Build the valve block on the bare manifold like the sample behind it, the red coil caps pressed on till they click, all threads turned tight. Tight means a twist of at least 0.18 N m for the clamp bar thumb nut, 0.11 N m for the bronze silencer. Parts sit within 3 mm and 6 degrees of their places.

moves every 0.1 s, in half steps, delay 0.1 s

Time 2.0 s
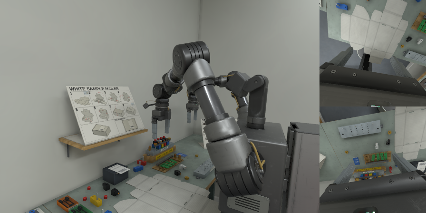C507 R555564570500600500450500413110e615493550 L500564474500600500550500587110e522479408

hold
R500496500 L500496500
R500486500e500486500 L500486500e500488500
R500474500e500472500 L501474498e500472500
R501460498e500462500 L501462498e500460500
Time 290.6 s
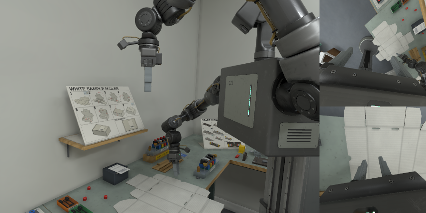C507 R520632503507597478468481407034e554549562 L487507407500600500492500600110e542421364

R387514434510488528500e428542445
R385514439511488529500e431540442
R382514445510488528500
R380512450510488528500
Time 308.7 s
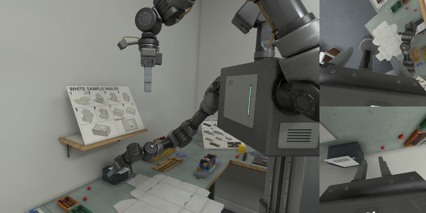C507 R429626492438571534452500412033e528577514 L487507407500600500492500600110e542421364

R449498471
R476498485
hold
hold
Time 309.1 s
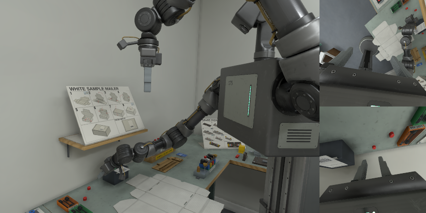C507 R422626488438571534452500412033e522575508 L487507407500600500492500600110e542421364

hold
hold
R500508500e499508502 L498508499e500508500
R500522500e500522500 L501522498e500522500
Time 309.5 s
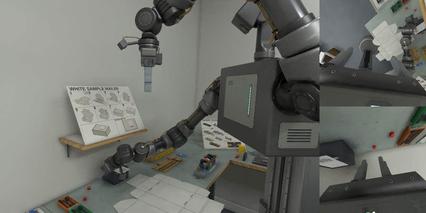C507 R423626488438571534452500412033e522576508 L487507407500600500492500600110e542421364

R500538500e500536500 L500538500e500536500
R500550500e501544498 L500550500e498544499
R500554500e502546496 L500554500e496548500
R500548500e501544498 L500546500e498544499
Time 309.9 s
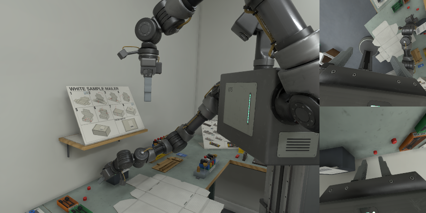C507 R423636488438571534452500412033e523584508 L487517407500600500492500600110e541430364

R501542498e500542500 L500542500e500542500
R501536498e499542502 L500536500e502540501
R501526498e500540504 L503526499e506538501
R500510500
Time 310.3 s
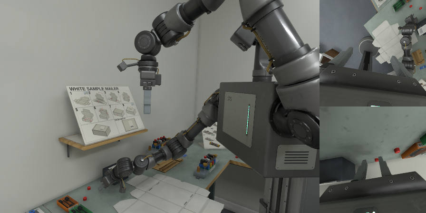C507 R423644488438571534452500412033e523593508 L487525407500600500492500600110e542438364

L500502500
L500500500
R502502501
hold
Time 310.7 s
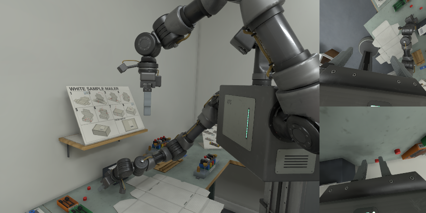C507 R423644488438571534452500412033e522594508 L487525407500600500492500600110e542439364

hold
R489498504
R476496509
R458492517
R442490523
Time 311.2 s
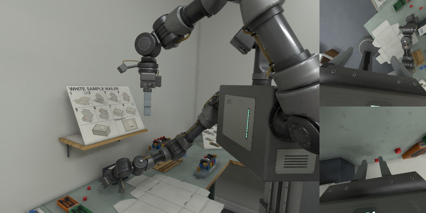C507 R419644490438571534452500412033e520592506 L487525407500600500492500600110e542439364

R434492526
R434498526
R450506520
R471514511
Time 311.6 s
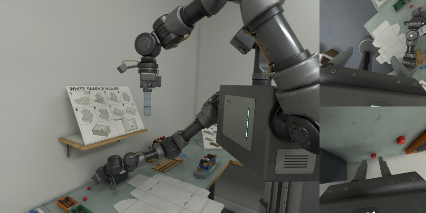C507 R406643495438571534452500412033e511586500 L487525407500600500492500600110e542439364

R489514506
hold
hold
R494508504502500501500
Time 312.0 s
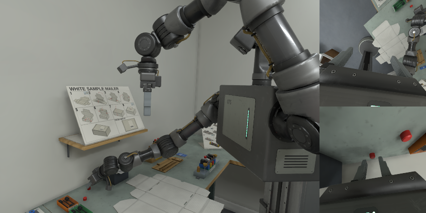C507 R403645496438571534452500412033e510585498 L487525407500600500492500600110e542439364

R486518507
R482520507
R483518508
R489510504
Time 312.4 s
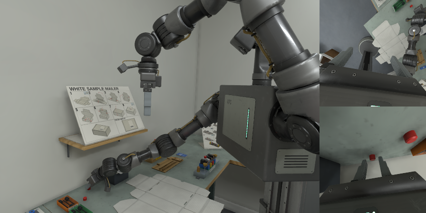C507 R401648498438571534452500412033e506582492 L487525407500600500492500600110e542439364

R497504501500502500475
hold
hold
hold
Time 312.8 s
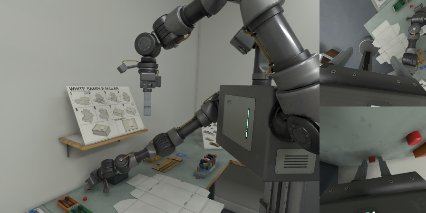C507 R400649498438570535451500413018e505581491 L487525407500600500492500600110e542439364

hold
hold
R503496499
R516484494500498500500
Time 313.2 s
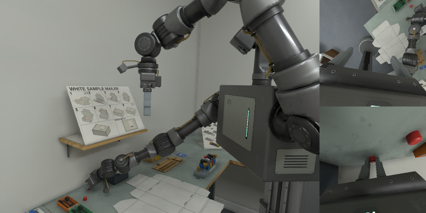C507 R400649498438571535451500413017e505581491 L487525407500600500492500600110e542439364

R532470488503494499500
R559468491511480496500
R580470496521462492500e572534612
R597476503529448489500
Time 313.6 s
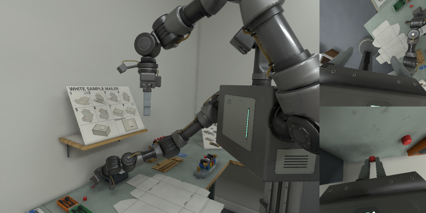C507 R411643496436570531464509407017e517589508 L487525407500600500492500600110e542439364

R601480504534442486500
R602482505536440487500
R602482505537440490500
R602484507536440492500
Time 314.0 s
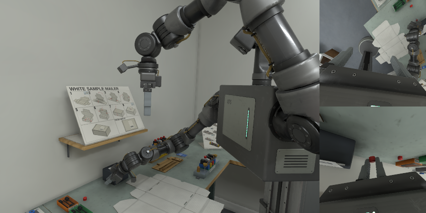C507 R432638497430569521506534406017e532588531 L487525407500600500492500600110e542439364

R601484509531444494500e553452599
R601484513527448494500e553442595
R601486518519452495500e555438589
R600486521511458494500
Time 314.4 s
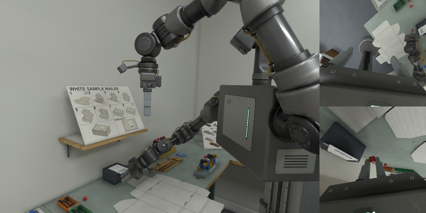C507 R453635499428569507540550423017e543577551 L487525407500600500492500600110e542439364

R601486524505462493500
R601488529497466492500
R599490532489472491500
R598488536481476488500
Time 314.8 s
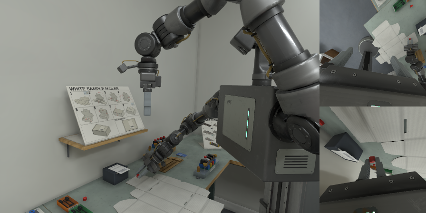C507 R474632505431572490559547434017e556561566 L487525407500600500492500600110e542439364

R596488540476480485500
R595490543469486482500
R594492545466490479500
R593490547466492479500
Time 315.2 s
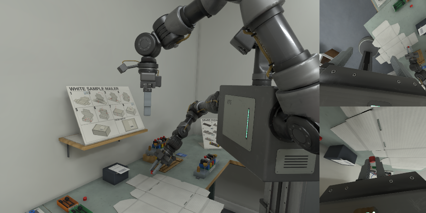C507 R494630513443575467571525434017e564537575 L487525407500600500492500600110e542439364

R592490549469494480500
R591490551472494484500
R591490551476494485500
R590490550480494487500
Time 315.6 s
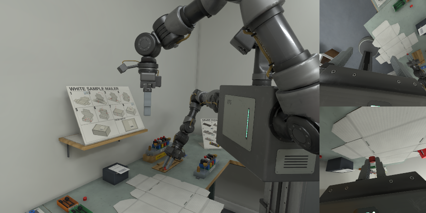C507 R513627523454573450575502434017e566519577 L487525407500600500492500600110e542439364

R590490550484494491500
R590492550488494493500
R589492552491496496500
R588492553494496498500
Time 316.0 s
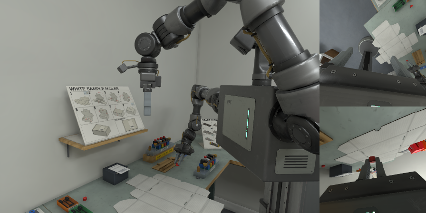C507 R532625534460570441578492437017e566512576 L487525407500600500492500600110e542439364

R588494553497496501500
R590496554501496503500
R589496552504496506500
R588494553506496507500
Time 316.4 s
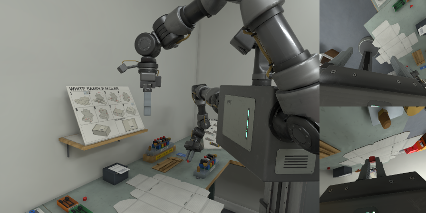C507 R551624545461570440580493440017e567512576 L487525407500600500492500600110e542439364

R588494553506496507500
R586496553505496504500
R583498551505498504500
R565500537504498506500
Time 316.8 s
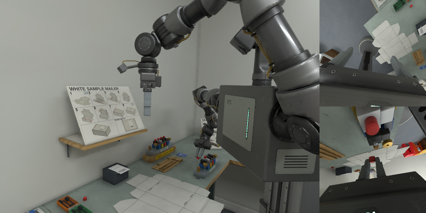C507 R569623557460571442581498442017e571519577 L487525407500600500492500600110e542439364

R543504521
R520504509
hold
hold
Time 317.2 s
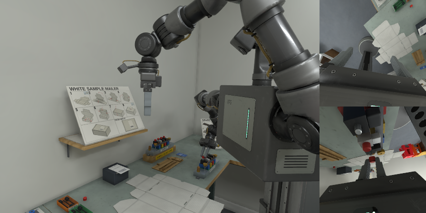C507 R575623560459571442582500442017e573524577 L487525407500600500492500600110e542439364

hold
hold
hold
R500500500
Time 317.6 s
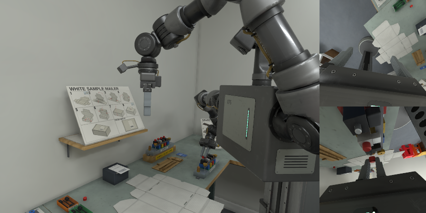C507 R575623559459571442582500442017e573524577 L487525407500600500492500600110e542439364

R501502503
R500504504
R501506503
R500508500
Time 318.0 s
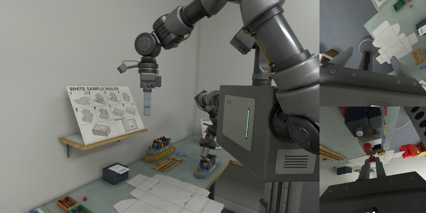C507 R575624560459571442582500442017e574525577 L487525407500600500492500600110e542439364

R500510500
R500510500
R500510500
R500510500
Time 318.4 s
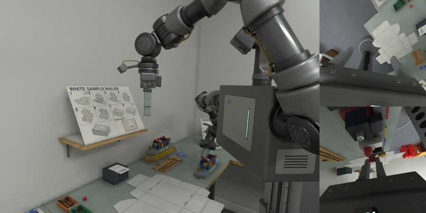C507 R575626560459571442582500442017e574527577 L487525407500600500492500600110e542439364

R500508500
R501508498
R500500500
hold
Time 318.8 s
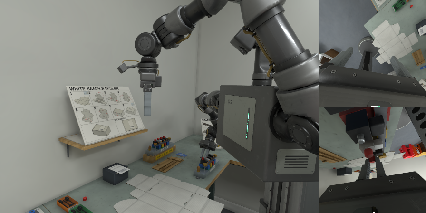C507 R575627560459570442582501442017e575528577 L487525407500600500492500600110e542439364

hold
hold
hold
hold
R501500498500500500510
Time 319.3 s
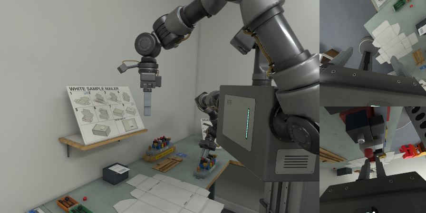C507 R575627560459571442582500442017e575528577 L487525407500600500492500600110e542439364

R501500498500500500508
hold
hold
R500492500
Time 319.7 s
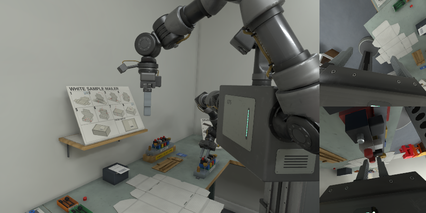C507 R575627560459571442582500442025e575527577 L487525407500600500492500600110e542439364

R500482500
R499482502515500491500
R498490504536502477500
R499496502553502464500
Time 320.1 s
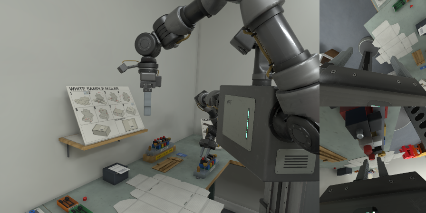C507 R575624561462576448581501442025e570516577 L487525407500600500492500600110e542439364

R503498499558500457500
R507498499558498456500
R508500501558498456500
R505500504547498466482
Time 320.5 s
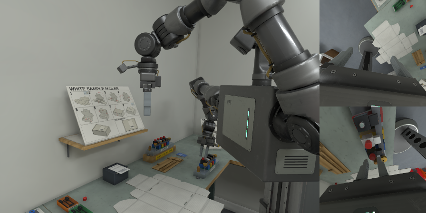C507 R575624560488598484581501442025e559497572 L487525407500600500492500600110e542439364

R500498504525500483500
hold
hold
hold
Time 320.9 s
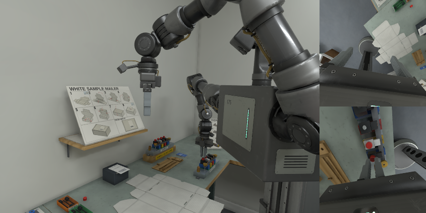C507 R576624561500600500582501442004e557495571 L487525407500600500492500600110e542439364

hold
R501502498
R501508498
R500514500
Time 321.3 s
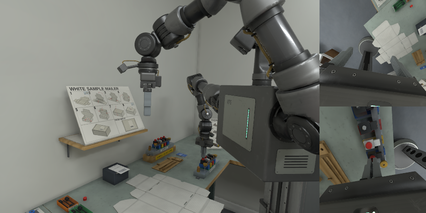C507 R576625561499600500581501442004e557496572 L487525407500600500492500600110e542439364

R500516500
R500514500
R500518500
R500522500
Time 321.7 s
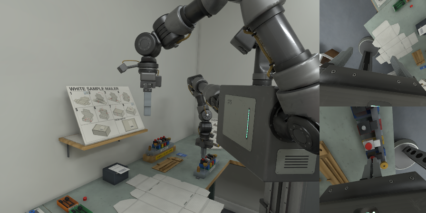C507 R576626561500600501582501442004e558497572 L487525406500600500492500600110e542439364

R500524500
R500526500
hold
R500522500
R500514500
R500506500
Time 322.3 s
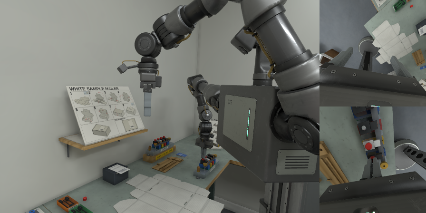C507 R576626561500600501582501442004e558497572 L487525406500600500492500600110e542439364

R500496500
R500492500500500500522
hold
hold
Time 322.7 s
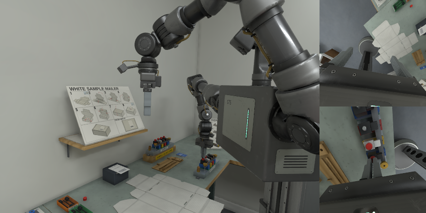C507 R576625561500600500581501442019e558496572 L487525407500600500492500600110e542439364

hold
hold
hold
R500506500
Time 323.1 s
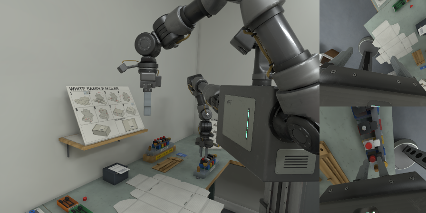C507 R576625561500600501581501442026e558496572 L487525407500600500492500600110e542439364

R501514498
R499518497
R498516499
R499510502500500500482
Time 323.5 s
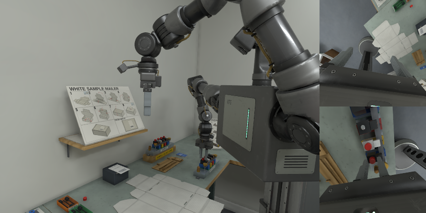C507 R576628561499600501581501442026e559499573 L487525407500600500492500600110e542439364

hold
hold
hold
hold
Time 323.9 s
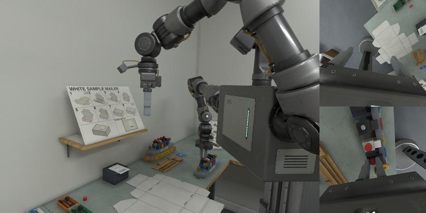C507 R576629561499600501581501442017e559499573 L487525407500600500492500600110e542439364

hold
hold
hold
R501498498
R501496498
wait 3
R501496498500500500510
R501496498500500500508
hold
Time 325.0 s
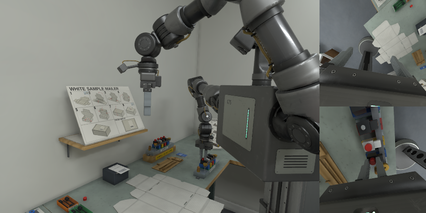C507 R576628561500600500581501442027e559499573 L487525407500600500492500600110e542439364

hold
R498490499
R496472498e481474489
R483464488496510500509
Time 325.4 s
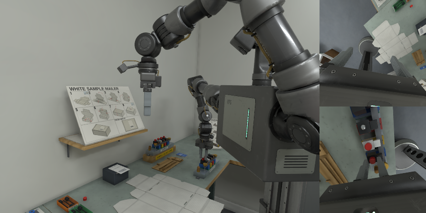C507 R576626561500600500581501442025e557497572 L487525407500600500492500600110e542439364

R458472471490528502500
R437488455487542505500
R420496443483550504500
R414500441481554503500
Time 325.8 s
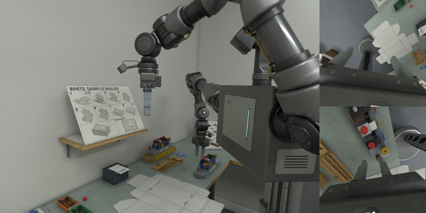C507 R564622553496600492563496423034e554492570 L487525407500600500492500600110e542439364

R411500438480558502500
R411502438478558499500
R410502437478556499500e492516503
R410502441481554498500
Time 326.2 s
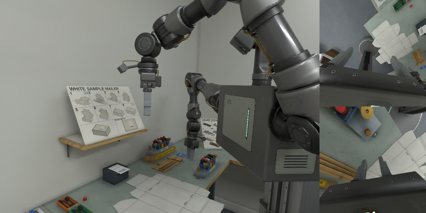C507 R545622540490598481527484405034e553493570 L487525407500600500492500600110e542439364

R408504441483552499500
R409506443486550503500
R410510446488548503500
R413510449489544504500e513572516
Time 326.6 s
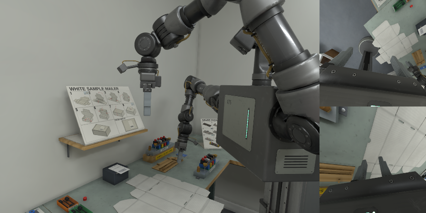C507 R526624528481595475492474404034e554503573 L487525407500600500492500600110e542439364

R415512454491540505500e526590520
R422512459495536507500e561636520
R426512466498534510500e581682509
R425512467500532511500e554690486
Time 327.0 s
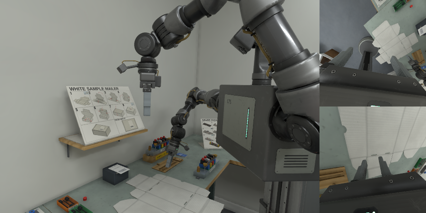C507 R509627520470593478468469411034e565530576 L487525407500600500492500600110e542439364

R420512463499530513500e511666465
R412518457501532513500
R406522455504532515500
R402520453505528518500
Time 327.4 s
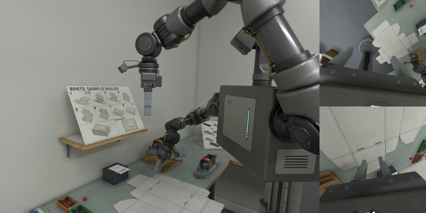C507 R491630512457589487451465420034e563562567 L487525407500600500492500600110e542439364

R406518455506524516500
R410518457509518515500
R410516457509514515500
R410518457511512514500
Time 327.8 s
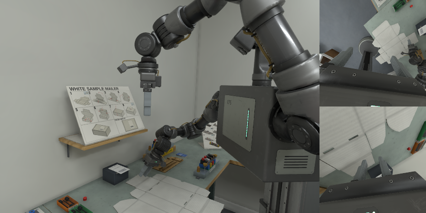C507 R471634503447584498444463426034e550580552 L487525407500600500492500600110e542439364

R408516456515508511500
R411516455518504510500
R411516455518502508500e439514441
R412516456519500506500e428498445
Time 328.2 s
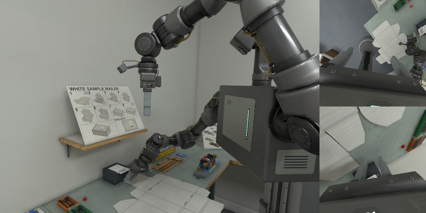C507 R451637493441580509444468424034e538588537 L487525407500600500492500600110e542439364

R412514457522496505500e419486445
R412516456525494502500e417480440
R412516456525494502500e415474430
R411516455524494500500e416470422
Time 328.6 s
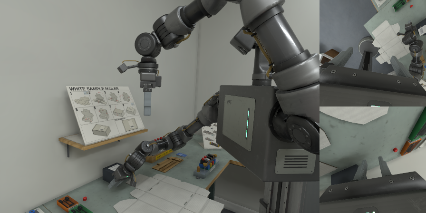C507 R432640483439577521447480418034e520584523 L487525407500600500492500600110e542439364

R412516457524492500500
R414516458524492500500
R421516461524494500500
R435512470520496500500
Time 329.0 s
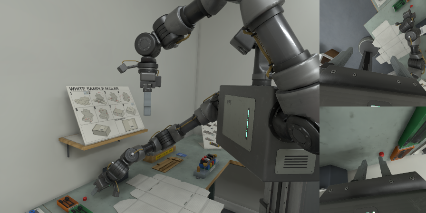C507 R414643474439573531450495413034e504578502 L487525407500600500492500600110e542439364

R456508481513496501500
hold
R498504504
hold
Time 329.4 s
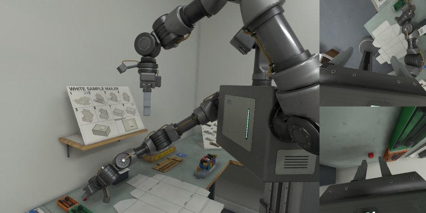C507 R408644471438571534452500412034e500575493 L487525407500600500492500600110e542439364

hold
hold
R500502500
R497506503
